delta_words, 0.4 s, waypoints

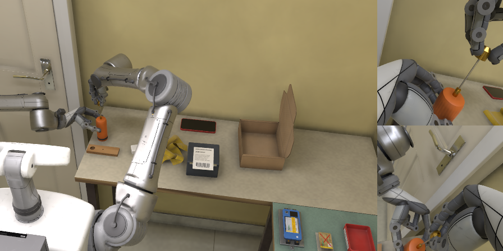R -276 1051 1340, 0 100 0, -71 0 71, 6, tips 17 38 134, 26 61 136, 7 61 135, -11 46 61. L -284 1171 1341, 86 50 -7, -9 1 -100, 34, tips 15 -26 134, 26 -76 135, 7 -75 135, -11 -47 60. Base. Camera 1241, 4 65 76, 100 -6 0

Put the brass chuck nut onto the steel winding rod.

R right 1 down 4 away 1 close 6t499509497i499495499m500496499r500499501 L down 9 tipleft 1 close 14t505458483i497523493m499521492r500500500 B500500500
